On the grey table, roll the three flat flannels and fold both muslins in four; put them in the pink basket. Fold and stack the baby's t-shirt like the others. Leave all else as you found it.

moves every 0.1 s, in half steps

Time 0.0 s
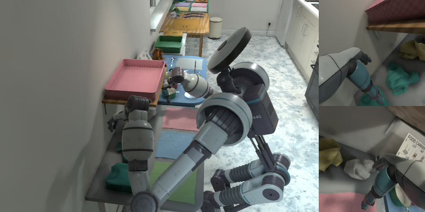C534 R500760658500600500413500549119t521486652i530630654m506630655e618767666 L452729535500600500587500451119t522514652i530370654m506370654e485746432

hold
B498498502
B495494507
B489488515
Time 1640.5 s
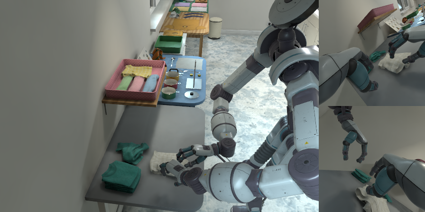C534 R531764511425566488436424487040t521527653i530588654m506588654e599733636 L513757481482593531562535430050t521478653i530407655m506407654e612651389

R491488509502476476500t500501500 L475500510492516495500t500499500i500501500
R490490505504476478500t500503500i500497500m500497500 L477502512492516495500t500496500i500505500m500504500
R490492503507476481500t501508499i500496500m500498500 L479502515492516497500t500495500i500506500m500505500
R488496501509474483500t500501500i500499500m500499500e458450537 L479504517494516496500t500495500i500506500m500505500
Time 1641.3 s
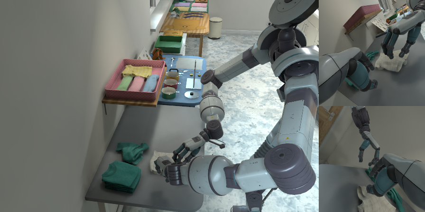C534 R528763512452584476428446456033t521531653i529585654m506585654e584715651 L505758487492597524545525414035t522470653i530416655m506413654e596652395

R486496499511474483500 L479502521494518498500t500498500i500502500
R486498499511474483500 L479502521494518498500t500501501i500497500
R484498497511474481500 L479504521492516499500i500498500
R486500497511474481500e438412502 L480504523492516499500
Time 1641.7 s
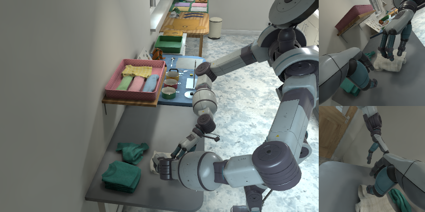C534 R526763511466591476432458439034t521531653i530586654m506585654e574702654 L501759491496598520534520408034t521469653i530415655m506415654e588653400

R486498497511474483500 L479502521492516499500
R486500497513474483500 L482504523492518497500
R486502495513472481500 L484504525492518497500
R485504493513472483500 L486508531494518498500
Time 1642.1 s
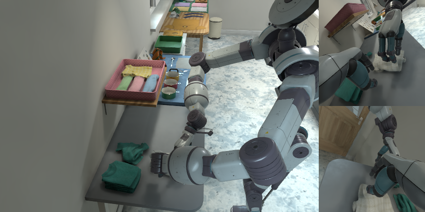C534 R524763510480596478441471425034t521531653i530586654m506585654e562683652 L498759496500599515523514404034t521469654i530415655m506415654e579654405

R485508491517474487500 L486512535494518500500
R489512489519474489500 L489516541494518502500
R487512489521474489500 L491516543494518502500
R489514489521474489500e447376401 L493518545494520502500
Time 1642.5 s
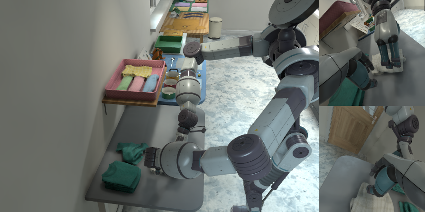C534 R523766509492599488455485412034t521531653i530586654m506585654e550662640 L495762503501599511510511401034t521469654i530415655m506415654e571656412

R489514487521472489500e456376385 L493518547494520502500
R493514488519474491500e468384378 L493516541494518502500
R491510489518480493500e477390373 L494512534496514502500
R499512490515482491500e490386352 L496510528496512500500
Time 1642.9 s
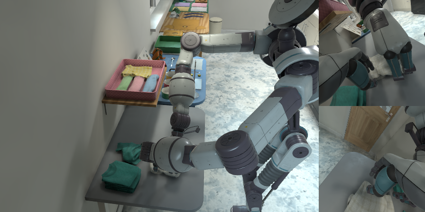C534 R521769507499600500470500405034t521531653i530586654m506585654e543639617 L494766511501600507497507400034t521469654i530415655m506415654e564658419

R495508492512486493500e502394352 L500510524496510500500
R490498497e507430403 L497504514
R494498500e505470460
R502502504502500500500e499496492
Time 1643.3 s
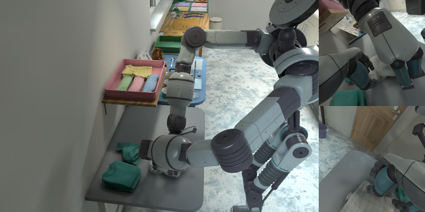C534 R520770507501600505476505403034t521531653i530586654m506585654e544625598 L494767514501600506493506400034t521469654i530415655m506415654e561659423

Re500500500
Re500500500
Re500498500
Re500502498
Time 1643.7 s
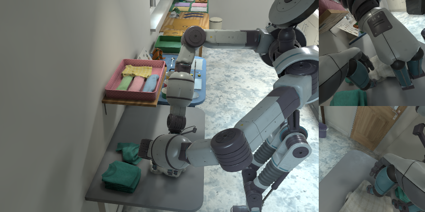C534 R520770507501600505476506403034t521531653i530586654m506585654e544625598 L493767515501600505493506400034t521469654i530415655m506415654e561659423

R498500498 L498500500t500501500i500499500m500499500
R492506499 L496506502
R492518497498500500500 L500520504
R490524495e497534510 L500526502
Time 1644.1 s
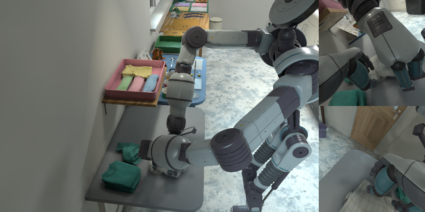C534 R519771507501600505476505403034t521531653i530586654m506585654e544625594 L494769515501600506493506400036t521470654i530414655m506414654e560660424

R486520495498500502500e494538524 L496520502
R488518497496500500500e494546532 L496520504
R488520499e496552536 L500522504
R490520497e499554538 L498520502
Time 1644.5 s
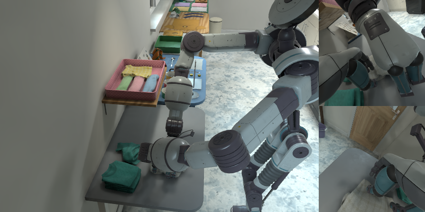C534 R517775506501600503476503403034t521531653i530586654m506585654e543634600 L493773515501600505493506400036t521470654i530414655m506414654e560662425

R492520497e500546528 L498520504
R496516498e499534520 L500518502
R498512500498500502500e501524516 L500514500
R498508500e501520514 L500510498
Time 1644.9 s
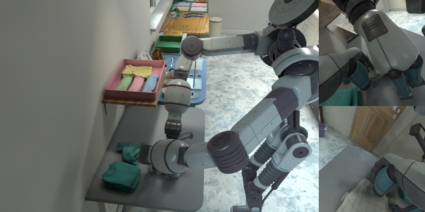C534 R516779505500600503476503403034t521531653i530586654m506585654e543642605 L493777516501600506493506400036t521470654i530414655m506414654e559664426

R500510500e501524514 L500512500
R500512500e501528516 L502516500
R498510500e503526516 L500512500
R498508500e503524516 L498510500
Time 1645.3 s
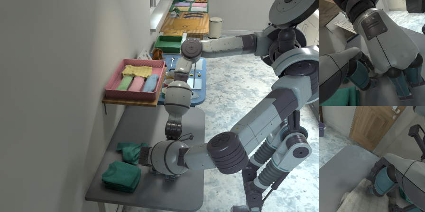C534 R516781505500600502476502403034t521531653i530586654m506585654e543647608 L493779516501600506493506400036t521470654i530414655m506414654e559666427

R500510500e503526516 L500512500
R502512500e503530516 L502514500
R498506500e503522512 L500510500
R500504500
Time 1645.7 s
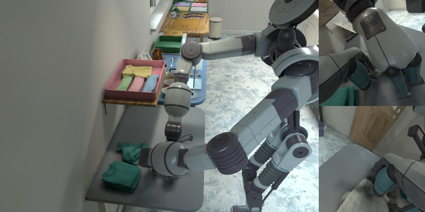C534 R516782505500600502476502403034t521530653i530586654m506585654e544652611 L493781516501600506493506400036t521470654i530414655m506414654e559667428

R502504500
hold
hold
R500502502t501502500i500498500m500498500e501508508 L500502502502500500500t500498500i500502500m500503500
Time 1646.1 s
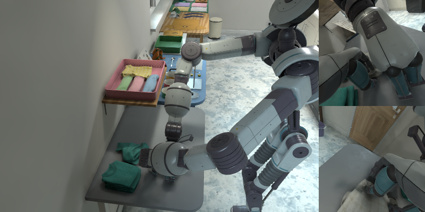C534 R516783505500600502476502403035t521530653i530586654m506585654e544653612 L493782516501600506493506400036t521470654i530414655m506414654e559667428

R500502504t501503500m500499500e503516516 L500502504t500494499i500503500m500502500
R500502506t502513497i500492498m500496499e503520520 L500502506502500500500t500497500i500501500
R500500506t500501500i500498500m500498500e505518520 L501502508t500495500i500503500m500503500
R502502506502500498500t500501501i500497501m500496501e505520518 L500502506502500500500t500496500i500505500m500505500
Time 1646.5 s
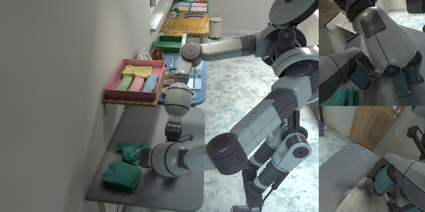C534 R516783506500600503476502403023t522538652i530580653m506582654e545656615 L493782517501600507493507400029t521467653i530417654m506416654e559668428

R500500504t500499502i500499501m500497501e505518518 L500502506504500500500t500495500m500505500
R500500504t500502501i500496500m500495500e503518518 L500502504t500496500i500505500m500505500
R500500504t500504500i500495500m500495500e505518520 L500502504504500500500t501493498i500504499m500502499
R500500504t500502500i500499500m500499500e505520518 L500502506t502481495i500511497m500506498
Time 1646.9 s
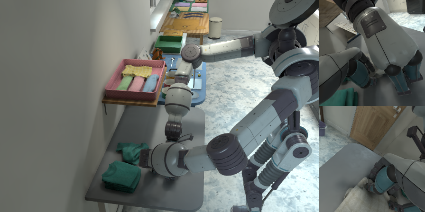C534 R517783507501600503476504403019t521538653i530577655m506577655e546659618 L493782518501600509493509401018t522461653i530423654m506422654e559669428

R500500506t501510497i500494498m500497498e505518516 Lt503472490i500517494m501509497
Rt500501500i500498500m500499500e503512510 Lt502476490i500516494m501509497
Rt500501500i500499500m500499500 L500500500t502484494i499513496
Rt501507498i500495498m500497499 Lt501488495i499511496m500504498
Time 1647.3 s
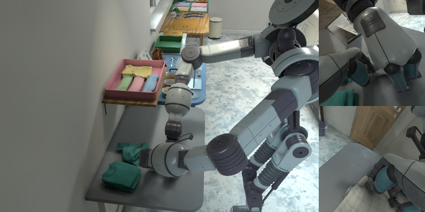C534 R517783508501600503476503403012t522542653i530574654m506575654e546662621 L493782519501600510493510401000t523448650i530429653m506428653e559669429

Rt502518494i500489496m500493497 Lt501491497i499509497m500503499
Rt501515495m500495498 Lt500495499i500506498m500502500
Rt500508498i500496499 L500502500t500498500i500505499
Rt500506498m500499500 Lt500499500i500503499m500501500
Rt500503500i500497500m500500501 Lt500501501i500502500
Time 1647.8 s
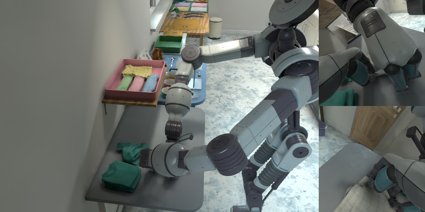C534 R517783508501600503476503403000t522550651i530569653m506570653e546662621 L493782519501600510493510401001t522450651i530429653m506428653e559669428

Rt500502500i500498500 Lt500501501i500501500m500500501
Rt500500501i500499500 Lt500503501
Rt500499500
Rt500498501i500500501m500500501 Li500500501
Rt500498501 Lt500502501
Rt500498501 Li500499500
Rm500499500 Li500499500
hold
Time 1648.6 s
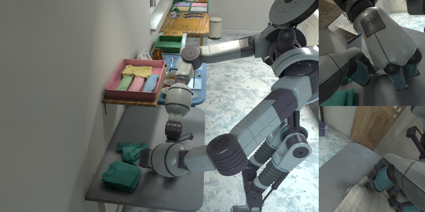C534 R517783508501600503476503403002t522547652i530569654m506570654e546662621 L493782519501600510493510401005t522454653i530430654m506428654e559669428

hold
Rt500499500
Rt500504499i500497499m500498500 Lt500494498i500503499m500502499
R500502504t501515495i499490496m500495498e505512510 L500502500t502484495i500510497m500505498
R500502506t503524490i499484493m501492496e505516514 Lt503475490i499516494m500508497
Rt503527489i499482493m501492496e505512510 Lt504473488i499518492m500509496
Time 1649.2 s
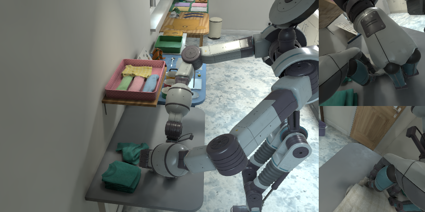C534 R517783508501600503476503403000t521550652i529567653m506567653e547663622 L493782519501600510493510401000t521450652i530431654m506429654e559669429

L500502500m500510496
Ri500482492m500495498 Li500518492
Rt504526489i500481492m500494498
Rt504526488 Lt504473488
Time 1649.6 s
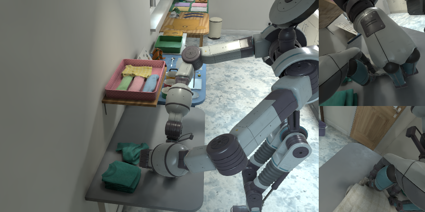C534 R517783508501600503476503403000t521551652i530567654m506564652e547664623 L493782519501600510493510401000t521450652i530432654m505430654e559670429

Rm500494497
Rt504527488
hold
Ri499480491
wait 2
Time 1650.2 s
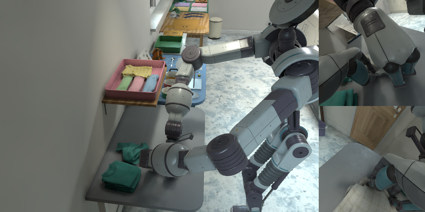C534 R517783508501600503476503403000t519552652i526568654m505563652e547664623 L493782519501600510493510401000t521450652i530432654m505430654e559670429

Rm501494498
R500496500e500502506 L500498500
R500480504e506508524 L502484502494500500500
R503466508496500502500e511516543 L502470504488500501500
R505456510494500502500e516518553 L503458508484500501500
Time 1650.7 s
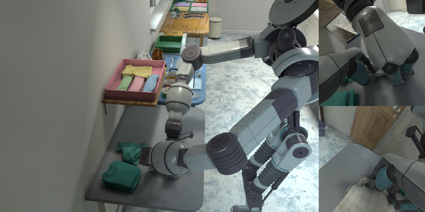C534 R517779509500600503476503403000t519551652i526568654m506563652e548665627 L493779519501600506493506400000t521450652i531432654m505431653e558666428

R509460513494500500500e515518549 L507462510486500501500
R511462513e509502539 L509462509i498519492
R511462513 L509462507
R513464513 L513464507
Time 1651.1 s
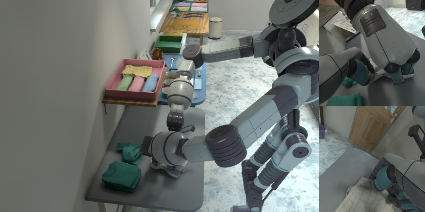C534 R519771512500600500476500403000t519551652i526568654m506563652e550666636 L495771520500600500493500400000t520449651i528431654m505435652e557658427

R513464513 L513464509
R513462517 L513462511m501505498
R515464517 L511462513
R515464517 L511464513
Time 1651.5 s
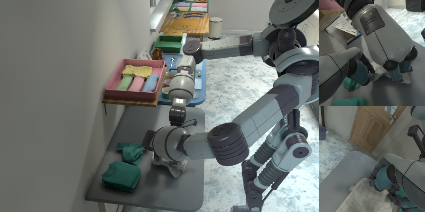C534 R522764515500600500476500403000t519551652i526568654m506563652e551661641 L497764522500600500493500400000t520449651i528431654m506435652e557653425

R513464517e502472524 L511464511
R513464517e502470522 L513464509
R513464517e502472524 L513464509
R515464515e504476524 L515464511
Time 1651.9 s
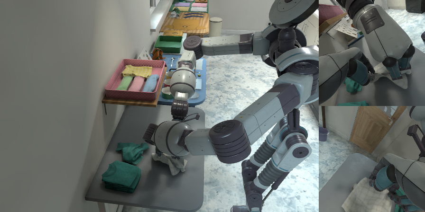C534 R524756518500600500476500403000t519551652i526568654m506563652e551656646 L500756524500600500493500400000t520449651i528431654m506435652e558649423

R517464515e504478522 L515464511
R517466515e506478522 L515464511
R519468513e505480520 L517468509
R519468511e503480518 L519468509
